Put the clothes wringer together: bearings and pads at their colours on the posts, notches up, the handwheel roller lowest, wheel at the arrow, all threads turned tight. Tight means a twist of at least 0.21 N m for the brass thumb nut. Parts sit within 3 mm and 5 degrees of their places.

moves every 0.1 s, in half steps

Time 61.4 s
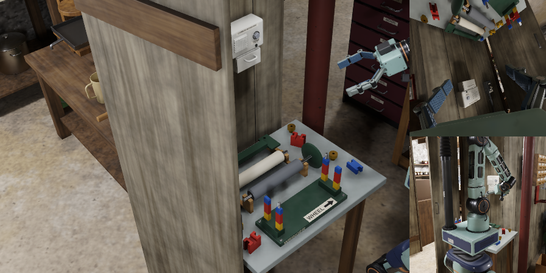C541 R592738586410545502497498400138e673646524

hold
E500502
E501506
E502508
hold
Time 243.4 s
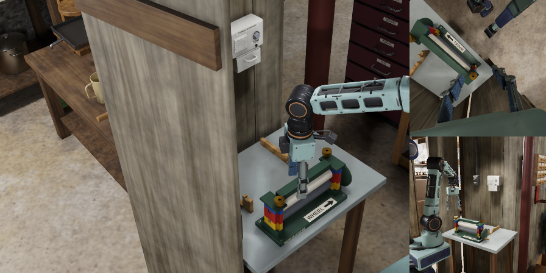C541 R547767507500600499512500401080e625678471

hold
hold
hold
hold
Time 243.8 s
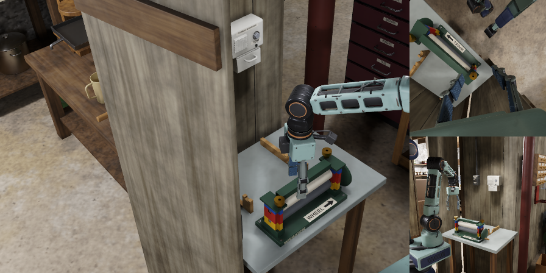C541 R547767507500600499512500401080e625678471

hold
hold
hold
hold
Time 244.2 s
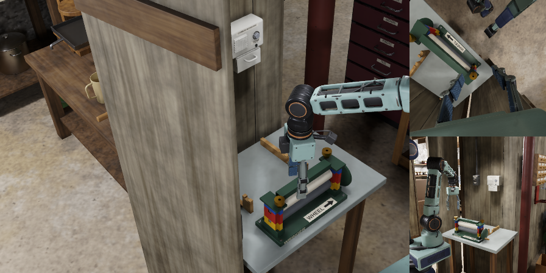C541 R547767507500600499512499401080e625678471

done
